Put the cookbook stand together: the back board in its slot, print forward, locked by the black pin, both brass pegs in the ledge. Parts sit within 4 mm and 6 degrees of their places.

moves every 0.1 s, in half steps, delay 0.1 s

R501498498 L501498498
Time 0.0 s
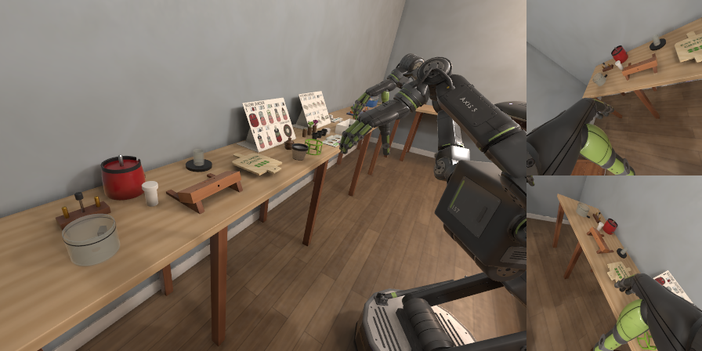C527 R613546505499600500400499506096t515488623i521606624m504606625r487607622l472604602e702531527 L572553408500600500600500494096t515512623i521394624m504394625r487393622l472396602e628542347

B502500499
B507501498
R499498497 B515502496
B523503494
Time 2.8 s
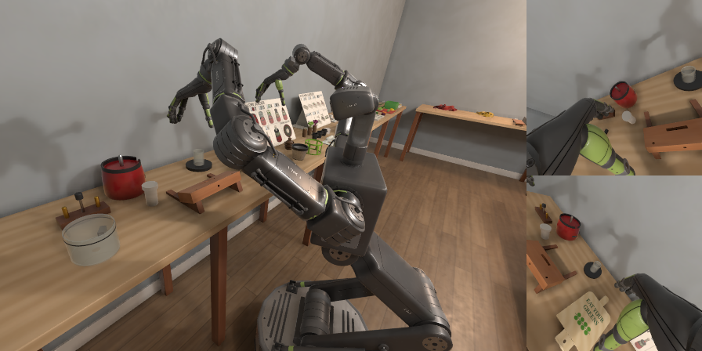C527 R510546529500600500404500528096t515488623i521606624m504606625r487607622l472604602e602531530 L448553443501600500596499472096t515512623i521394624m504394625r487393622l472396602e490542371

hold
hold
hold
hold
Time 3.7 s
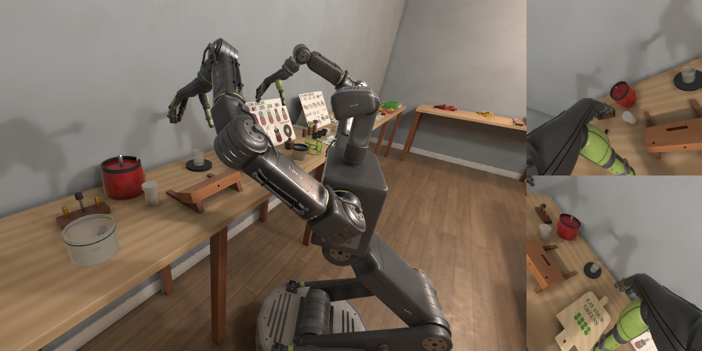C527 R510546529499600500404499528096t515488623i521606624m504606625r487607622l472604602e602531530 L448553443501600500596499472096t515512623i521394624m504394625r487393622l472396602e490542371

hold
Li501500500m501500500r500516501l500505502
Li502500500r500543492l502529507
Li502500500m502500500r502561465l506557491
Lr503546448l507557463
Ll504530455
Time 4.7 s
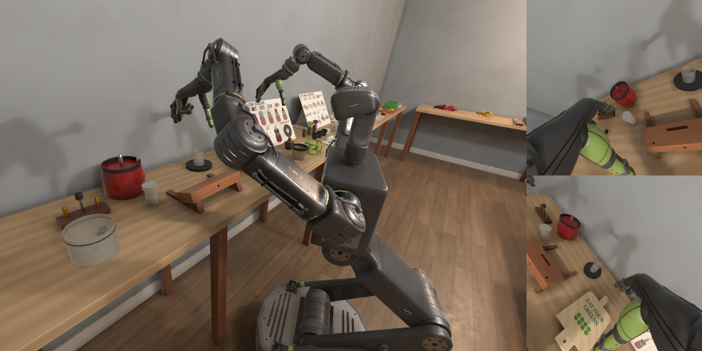C527 R510546529499600500404499528096t515488623i521606624m504606625r487607622l472604602e602531530 L448553443500600500596499472096t515512623i523395624m506394625r490461569l478462562e490542371

R495532524486524493500m500488500r500488500l500492504e485516521 L502526470501528507500m500512500
R491556540478538487500t500512500i500489500m500488500r500489500l501493504e483514521 L501544449503544513500t500488500i501511500m500512500
R492574552469550482500t500511500i500489500m500488500r500488500l501489503 L503558435504560515500t500489500i501511500m500512500
R492586561463558480500t500513500i500488500m500488500r500488500l500489502 L504568424505570518500t500487500i500511500m500512500
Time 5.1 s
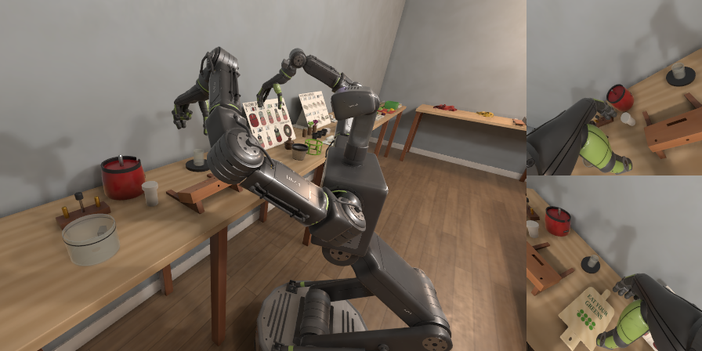C527 R509556535505599486413511548073t515503624i521591626m504591625r488592622l473593608e598534535 L448560436494600502585506448072t515498624i524411626m506409625r490460566l479461560e487552352

R491592567463562480500t500513500i500489500m500488500r500488500l500485501 L505572422504572520500t500496500i499500500m500501500
R492596570462564477500t500511500i500489500m500488500r500488500l500488500 L506572420504574520500t500492500i500502500m500503500r500500498l500499498
R492596570461564479500t500509500i500495500m500495500r500495500l500496500 L505572422502574519500t500501500i500501500m500501500r500500499l500499500
R493596568461564479500t500502500i500494500m500495500r500495500l500497500 L503568426502570519500t500497500i500504500m500504500l500500499e539572421
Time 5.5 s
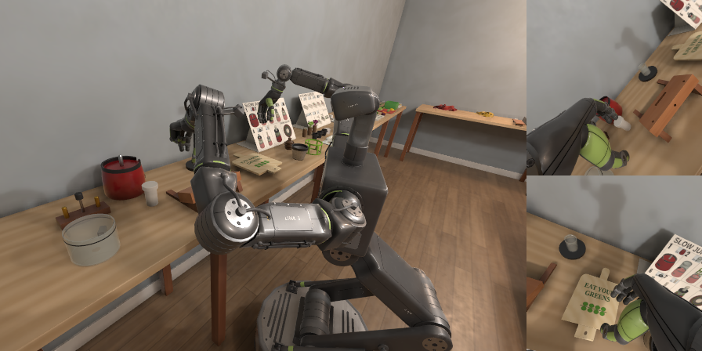C527 R507576549507589454447542574043t515518625i521576626m504575625r488576622l473576609e590538540 L449576419482598511544518412055t515487624i524418626m506416625r490460565l479461559e490574329

R495596569461562479500t500503500m500497500r500497500 L503560432503564517500r500500501l500500501e536558442
R497590564465558480500m500499500r500497500 L502550443503554513500t500497500e525546463
R498582557469554482500m500499500 L503542454502546510500t500499500m500502500
R498568548474546485500 L503532463500536509500
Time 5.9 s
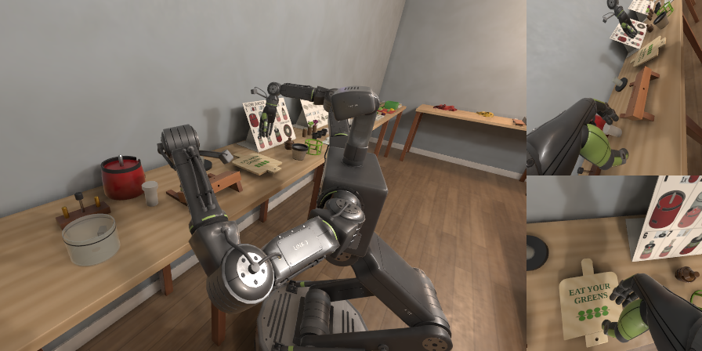C527 R505596562492572431490568572036t515521625i521571626m504573625r488572622l473574609e580546546 L449588406478595523500523403051t515486624i523421626m506419625r490460566l479461560e497584319

R498556539478536487500 L503524472501526507500
R499542529483528489500 L502512483500514504500
R499532520487522494500
R501516512495512497500 L501498498
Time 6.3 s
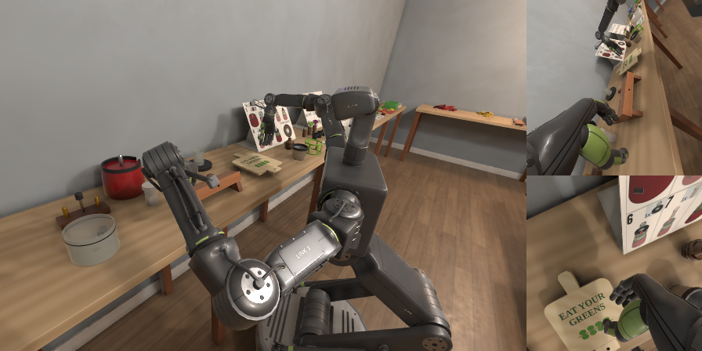C527 R504608570479561424515579560035t515522625i521571626m504572625r488572622l473574609e574552549 L449593401478594527483523404050t515486624i523421626m506421625r490460566l479461560e498587317

R503504504498504499500
R501496498
hold
hold
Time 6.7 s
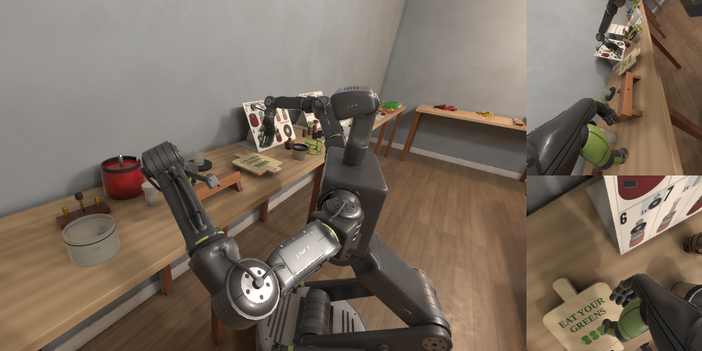C527 R504609571477560423517580557035t515522625i521571626m504572625r488572622l473574609e574553549 L449593401478594527483523404050t515486624i523421626m506421625r490460566l479461560e498587317

hold
hold
R502494496 L503496499
hold
hold
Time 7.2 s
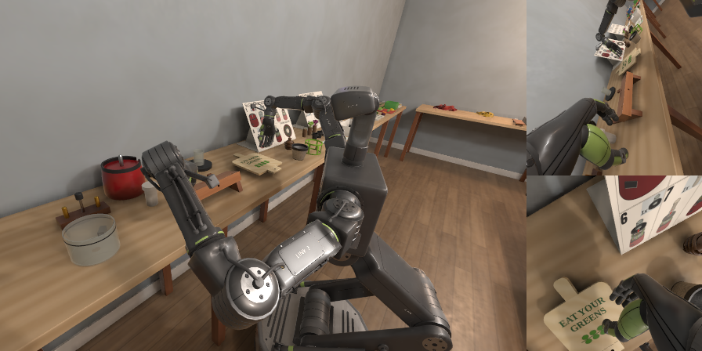C527 R504609571477560423517580558035t515522625i521571626m504572625r488572622l473574609e574553549 L449592401478594527483523404050t515486624i523421626m506421625r490460566l479461560e498586317

R503498499
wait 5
R503498499
R506498501 L501498503500502500500 B500500502
R513498504500502500500 L500498509 B500500505
R519498507500504500500 L497498514500504500500 B500500509
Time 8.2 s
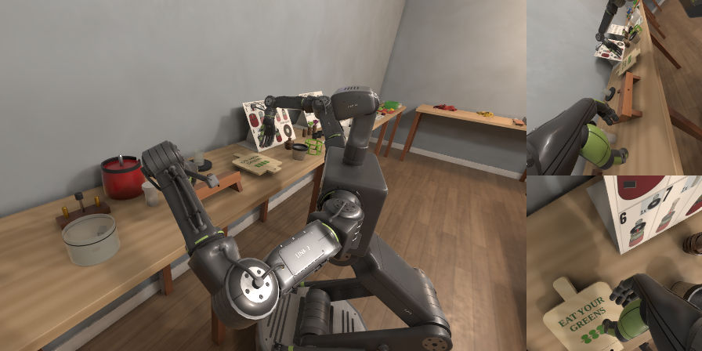C527 R505609571477560423517580558035t515522625i521571626m504572625r488572622l473574609e574553549 L449592402478594527483523404050t515486624i523421626m506421625r490460566l479461560e498586318

R524496510500506500500 L497498519500504500500 B500500512
R530496512500506500500 L497498523500506500500 B500500514
R536498513500506500500 L498498526502506501500 B500500516
R539498515500506500500 L496498530502508501500 B500500518
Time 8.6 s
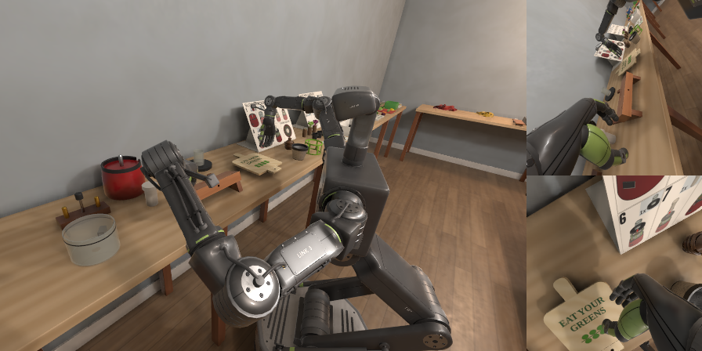C527 R504609571477560423518580557035t515522625i521571626m504572625r488572622l473574609e575554550 L449592402478594527483523404050t515486624i523421626m506421625r490460566l479461560e499586318

R543498517500508500500 L495498533500508500500 B500500520
R544498520500508500500 L495500538500508500500 B500500521
R546498520501508498500 L495498538500508500500 B500500522
R548496520501508498500 L495498538500508500500e478492527 B500500522
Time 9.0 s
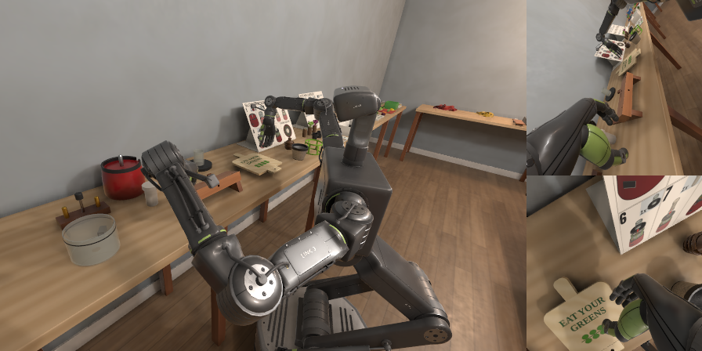C527 R504609571477560423518580557035t515522625i521571626m504572625r488572622l473574609e576556552 L449592402478594527483523404050t515486624i523421626m506421625r490460566l479461560e500586319

R548496520500508500500 L493498537500508500500e477490529 B500500522
R547498519500508500500 L496498536500510500500 B500500522
R545498518500508500500 L496500534500510500500 B500500521
R541496516502508501500 L496498531502508501500 B500500520
